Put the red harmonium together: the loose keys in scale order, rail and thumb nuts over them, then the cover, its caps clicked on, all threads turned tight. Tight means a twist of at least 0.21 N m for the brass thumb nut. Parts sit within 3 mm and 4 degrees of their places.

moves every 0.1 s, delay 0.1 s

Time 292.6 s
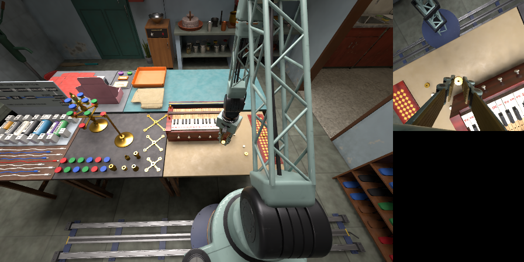C555 R539706376501600499414501552025e538503385

R455494532501490501500
R455494534501490501500
R456494534501490502500
R457493534501490501500
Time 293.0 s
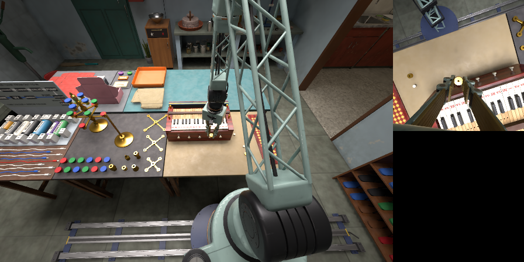C555 R522704388501600498409501541025e525501382

R456493534502490500500
R454494533501490500500
R453495533501491501500
R453494533501491502500
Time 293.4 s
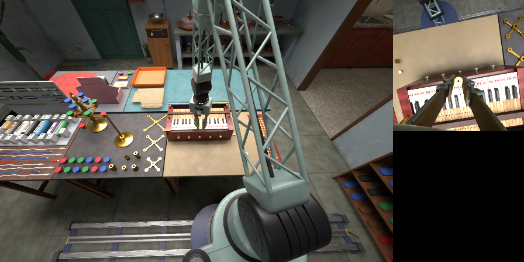C555 R501700403502600499403502526025e508501378

R453494532501490502500
R453494531502490502500
R453495532502490502500
R454494532501491502500
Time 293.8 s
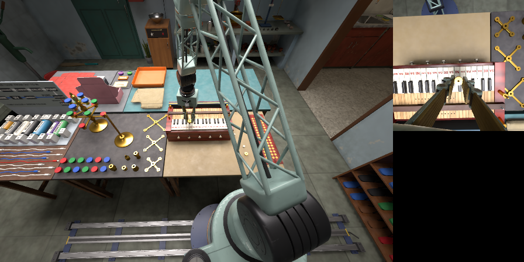C555 R481698417501600499401502511025e497504376

R454494533501491502500
R454494533501490502500
R454494532501490502500
R455494531502491501500
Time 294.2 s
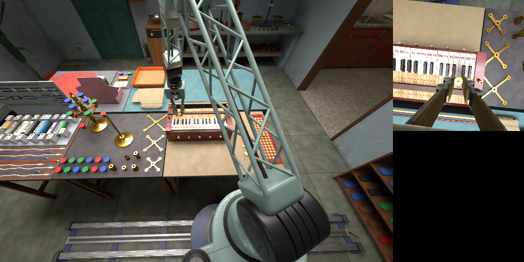C555 R464695428501600498400501499025e490508376

R458496529502491501500
R466501523502493502500
R476507517501495502500
R488514509501497502500
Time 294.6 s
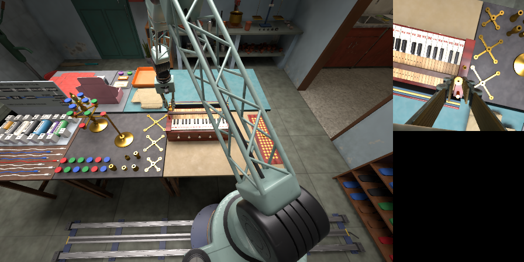C555 R448694439501600499401501488025e481515377

R496515504
R500510501
hold
R501500500
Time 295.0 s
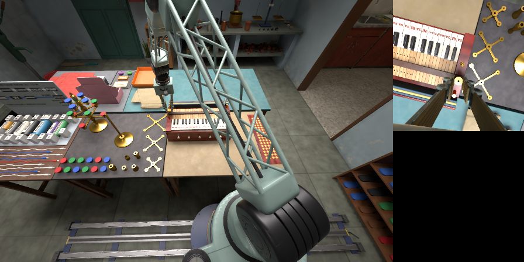C555 R446699441500600500401500486025e479520379

hold
hold
hold
R500500500
R500502500
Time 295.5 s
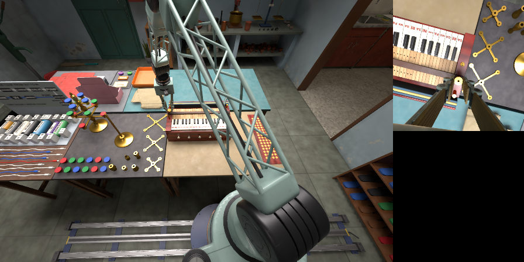C555 R446699441500600500401500486025e479520379

R500504500
R500505500
R500505500
R500506500
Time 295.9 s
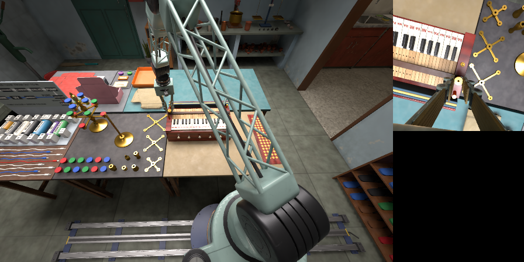C555 R446701441500600500401500486025e479521379

R500506500
R500505500
R500500500
hold
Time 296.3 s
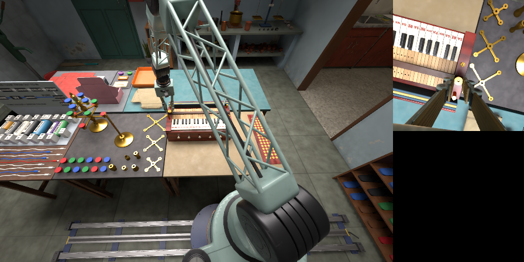C555 R446702441500600500401500486025e479522380

hold
hold
hold
hold
R500500500500504500504
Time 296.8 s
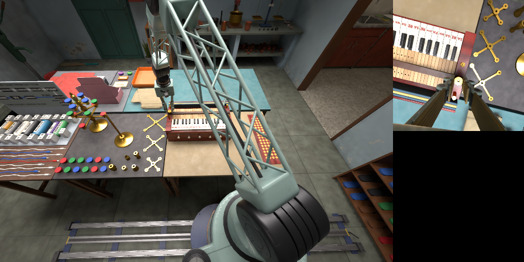C555 R446702441500600500401500486025e479522380

R500500500500510500500
R500500500500523500500
R500500500500535500500
R500500500500540500500
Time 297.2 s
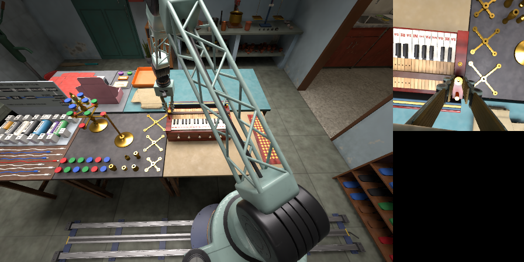C555 R446702441500600500401500517025e479522380

R500500500500541500500
R500500500500542500500
R500500500500542500500
R500500500500542500500
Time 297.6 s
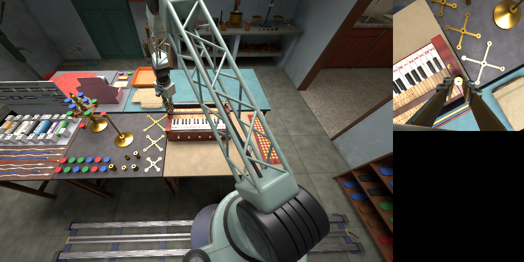C555 R446702441500600500424500565025e479522380

R500500500500542500500
R500500500500542500500
R500501500500542500500
R500501500500533500510
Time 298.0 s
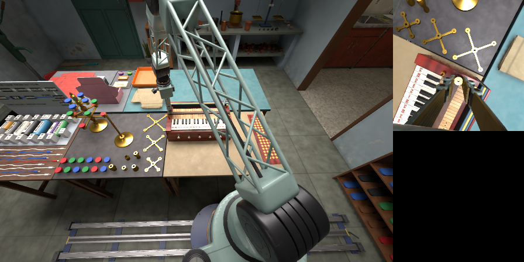C555 R446702441500600500475500597025e479522380

R500501500500517500504
R500501501
R500502504500500500500
R495502504
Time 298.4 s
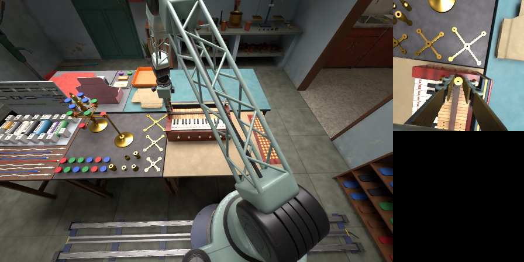C555 R446703441500600500497500600030e479523380

R488502501
R485501499
R490500496
R501500495
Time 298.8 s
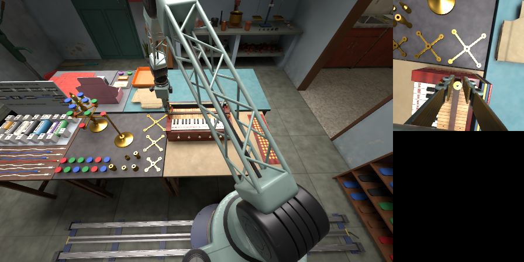C555 R442703441500600500498500600029e476524379

R512500495
R520500497
R522500499
R518500500
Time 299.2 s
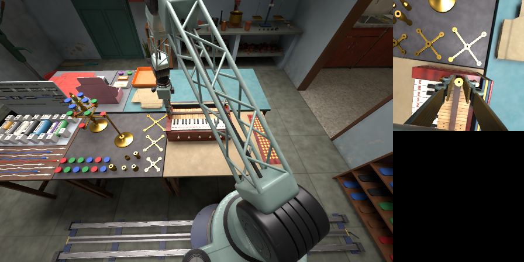C555 R447703440500600501497499600030e478522379

R509500504
R498500505
R488500504
R481500503
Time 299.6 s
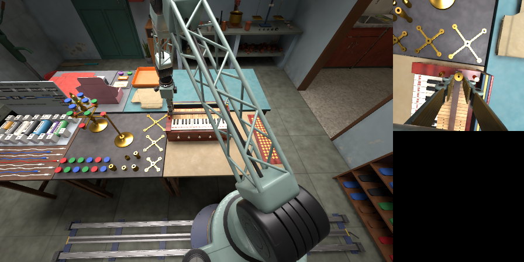C555 R449703442500600499497501600030e480523381

R478500501
R482500499
R491500496
R502500495
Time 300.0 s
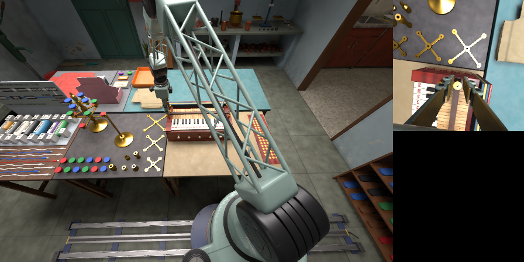C555 R443703441500600500497501600029e477524380

R512500495
R519500497
R522500499
R518500501
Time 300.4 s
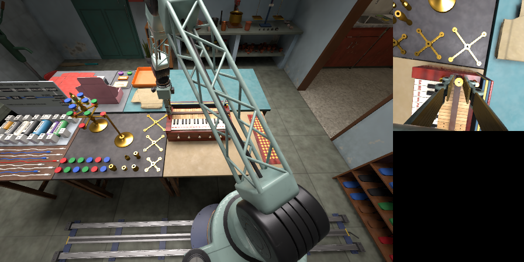C555 R447703440499600501497499600031e478522379

R510500503
R498500505
R488500505
R481500503
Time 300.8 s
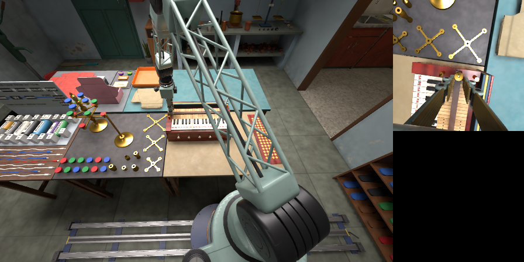C555 R449703442500600499497501600031e480523381

R478500501
R482500499
R490500496
R502500494
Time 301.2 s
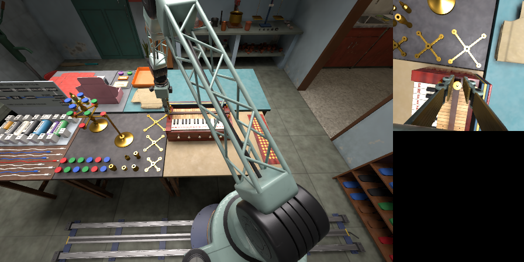C555 R442703441500600500497500600029e476524379

R512500495
R520500497
R523500498
R518500501
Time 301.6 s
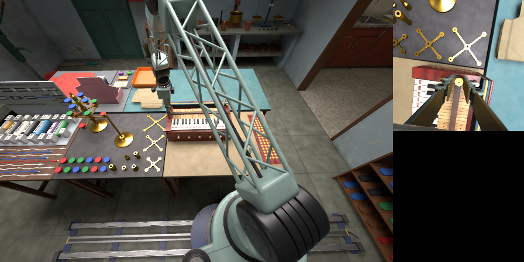C555 R448703440499600501497499600031e480521380

R510501504
R498500505
R488500504
R481500502
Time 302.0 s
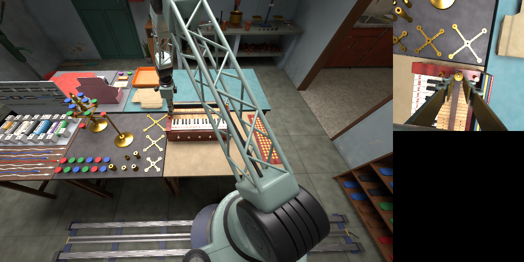C555 R449703442500600500497500600030e481522381

R478500501
R482500499
R491500496
R502500495
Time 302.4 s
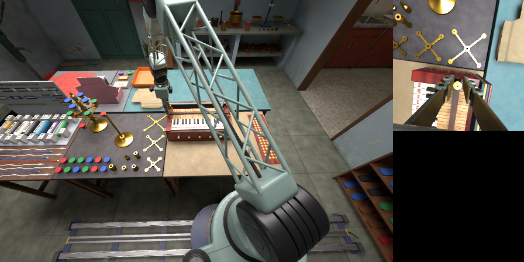C555 R442703441500600500497500600029e477524380

R512500496
R519500497
R522500498
R518500501
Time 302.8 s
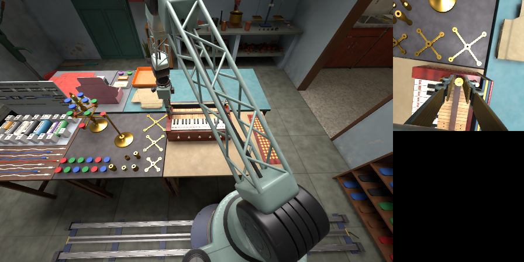C555 R447703440500600501497499600031e478522379

R510500503
R503500504
R500500503
hold
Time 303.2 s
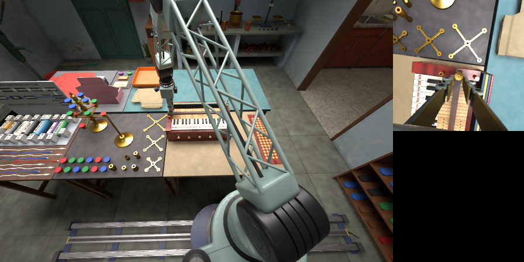C555 R451703441500600500497500600030e481522381

hold
R492500502
R483500503
R478500502
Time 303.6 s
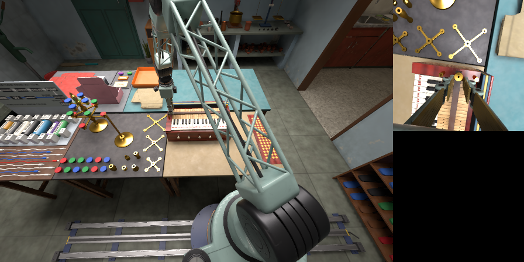C555 R449703442500600499497501600031e481522381

R479500500
R487500498
R496500495
R507500494
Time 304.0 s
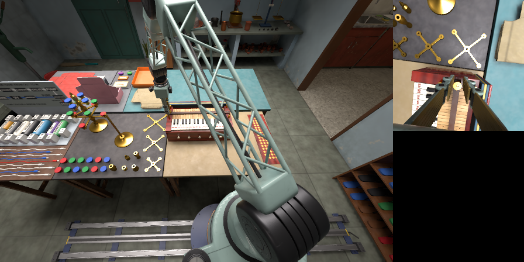C555 R442703441500600500497500600030e476524379

R516500496
R521500497
R521500500
R514500502
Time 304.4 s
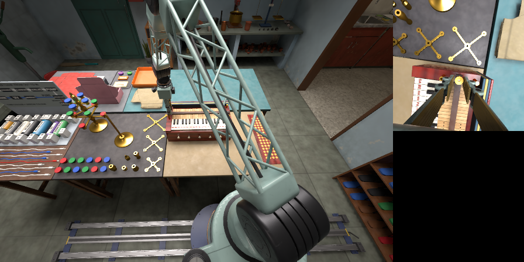C555 R449703440499600501497499600030e480521380

R505500505
R493500505
R484501503
R479500502
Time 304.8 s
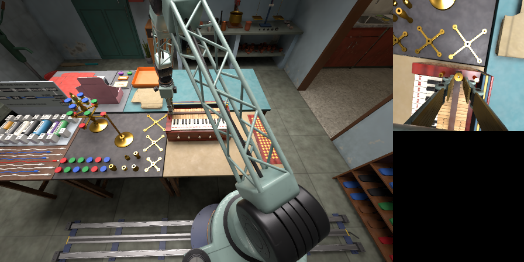C555 R448703442500600499497501600030e480523381

R479500500
R486500498
R496500495
R508500495
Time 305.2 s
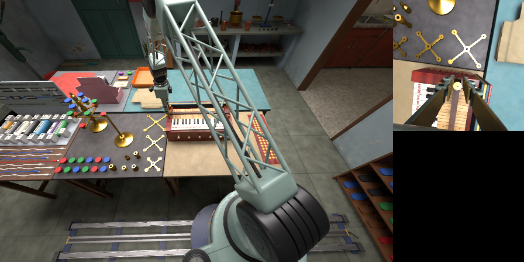C555 R442703441500600500497500600029e476524379

R516500496
R521501497
R521501500
R514500502
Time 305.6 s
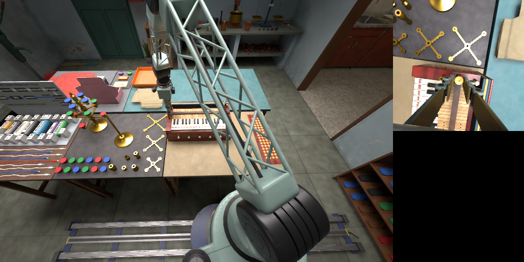C555 R449703441499600501497499600030e480521380

R505500504
R492500505
R484501504
R479500502
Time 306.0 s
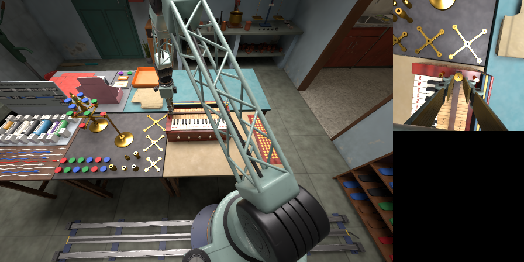C555 R448703442500600499497501600031e480523381

R479500501
R486500498
R496500495
R508500494
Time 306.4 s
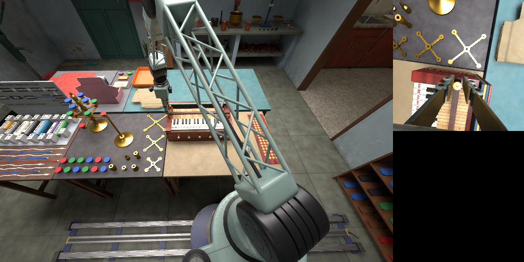C555 R442703440500600500497500600029e476524379

R516500496
R521500498
R521500499
R514500502
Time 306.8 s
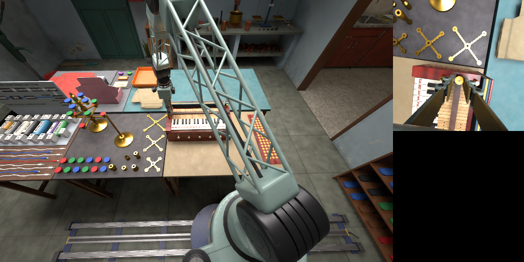C555 R449703441499600501497499600030e480521380

R505500504
R493500505
R484501504
R479500501
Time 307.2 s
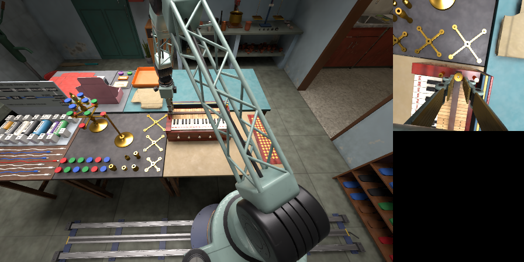C555 R448703442500600499497501600031e480523381

R479500500
R487500497
R496500496
R507500495
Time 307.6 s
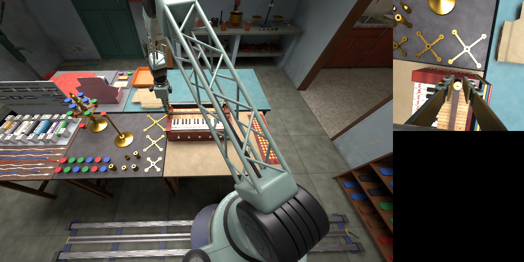C555 R442703441500600500497500600029e476524379

R516500496
R521500498
R521501500
R515501502
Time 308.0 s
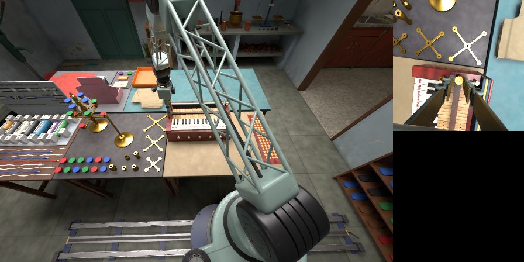C555 R448703440499600501497499600030e479522380

R505500505
R492500505
R484500503
R479500502
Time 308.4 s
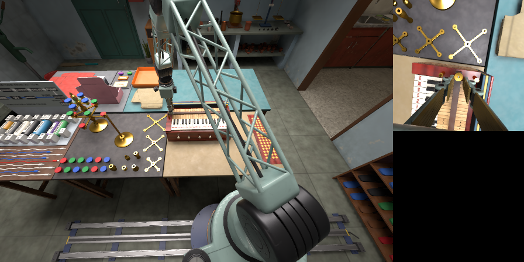C555 R449703441500600499497501600031e481522381

R479500500
R486500498
R496500496
R508500495
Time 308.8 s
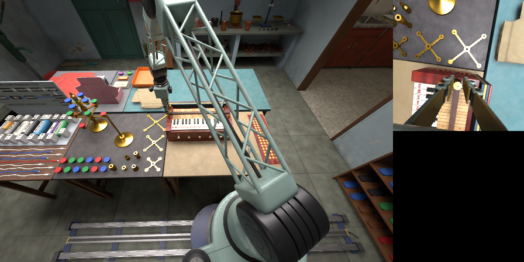C555 R442703441501600500497500600029e476524379

R516500496
R521500497
R522500499
R515501502
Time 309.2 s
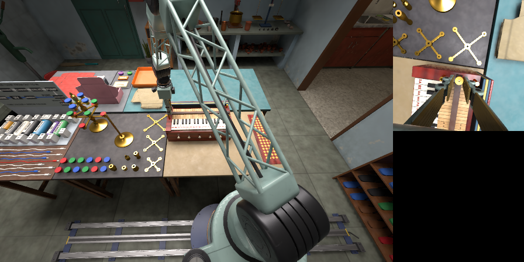C555 R449703440499600501497499600030e481521380

R505501505
R493500505
R486500503
R487501500
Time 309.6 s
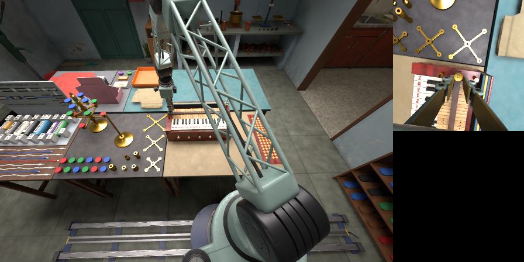C555 R449703442500600500497500600030e481522381

R493502498
hold
hold
hold
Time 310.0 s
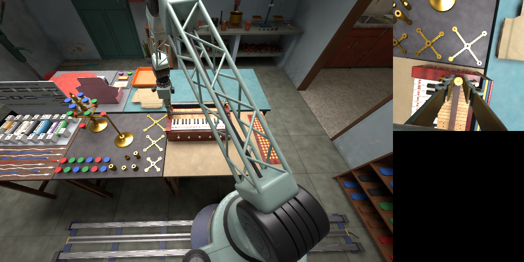C555 R446703441500600500497500600029e478523380

R500501499500503500489
R500500499500508500500
R500500500500521500500
R500500500500535500500
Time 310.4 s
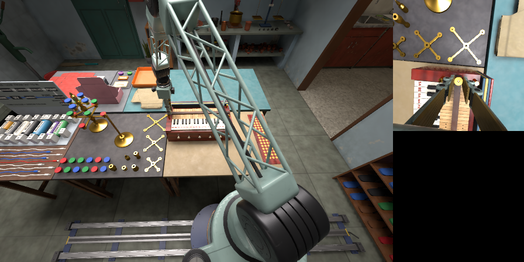C555 R446704441500600500505500600026e479523380

R500500500500495500500
R500500500500478500500
hold
hold
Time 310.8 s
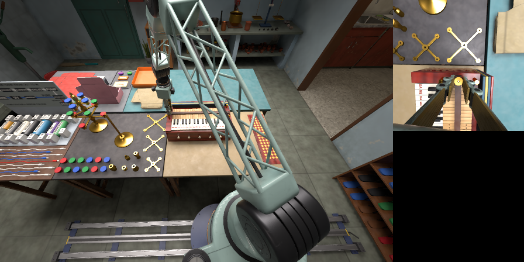C555 R446704441500600500506500600026e478523380

hold
R500500500500503500500
R500500500500508500500
R500500500500520500500
R500500500500529500500
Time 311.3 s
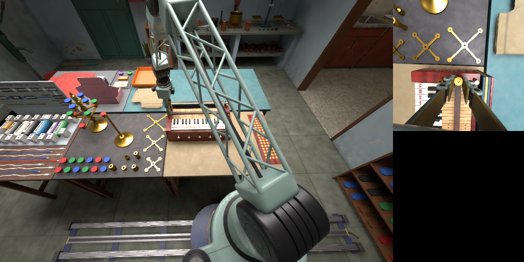C555 R446704441500600500510500600025e478523380

R500500500500522500500
hold
R500500500500502500500
hold
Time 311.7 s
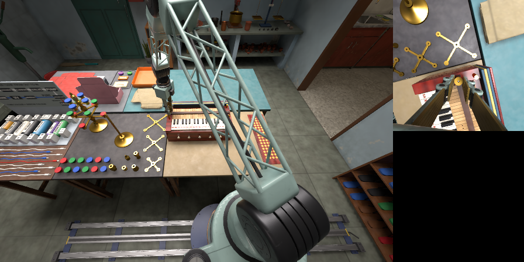C555 R446704441500600500536500593027e478523380

R500500500500501500510
R500500500500501500507
hold
hold
R500499500500500500500
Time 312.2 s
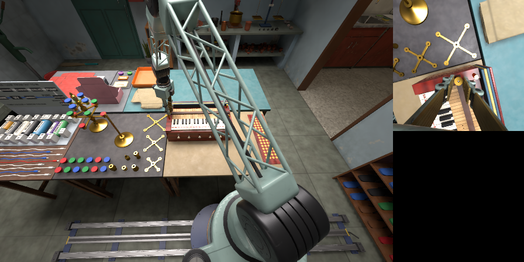C555 R446704441500600500537500593034e478523380

R500495500
R500490500
R501484499
R503479498500500500510
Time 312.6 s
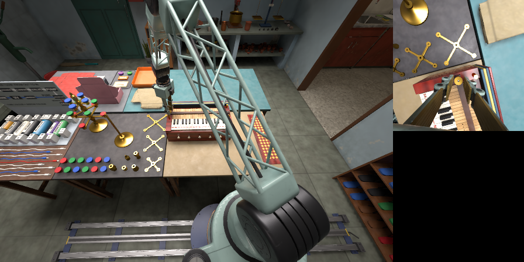C555 R446702441500600500537500593034e479521379

R511473495500499500500
R520471491
R532479485499498500500
R542490479498497500500
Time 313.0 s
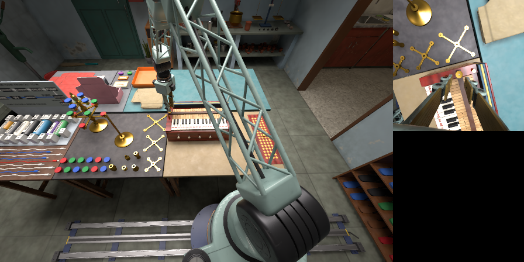C555 R452690438500600501536499593044e485509375

R548501476499496500500
R550505476499496499500
R550508475499496499500
R550509476499496499500
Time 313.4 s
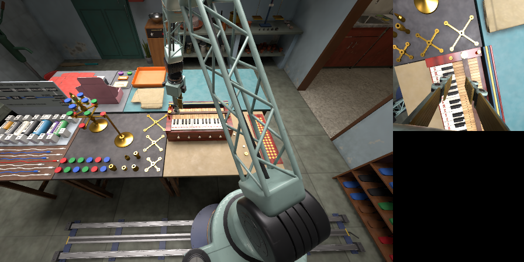C555 R472690429499600501530499595044e497502375

R551508475499497499500
R550507476499497498500
R550508476498496498500
R550508475498496499500
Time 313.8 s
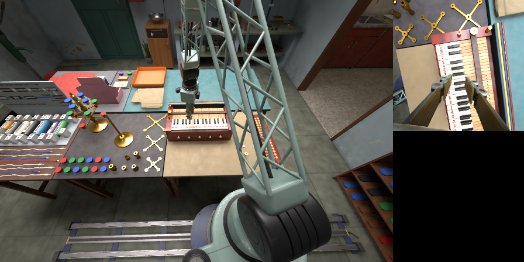C555 R493694418499600501525499597044e509499376

R550508475499497499500
R550507476499497498500
R549507476499496498500
R549508476499496499500
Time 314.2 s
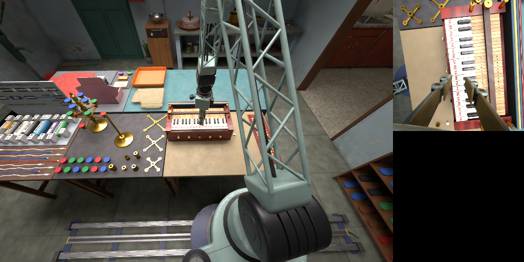C555 R511696409499600501521500598044e519498378

R550508475499496499500
R550508475499497499500
R549508475499497499500
R549508475499496499500
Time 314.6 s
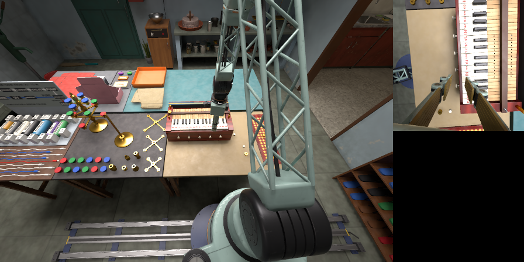C555 R535700398499600501515499599044e539499381

R549508476499496500500
R550508476499496500500
R550507477499497500500
R551507477499497499500
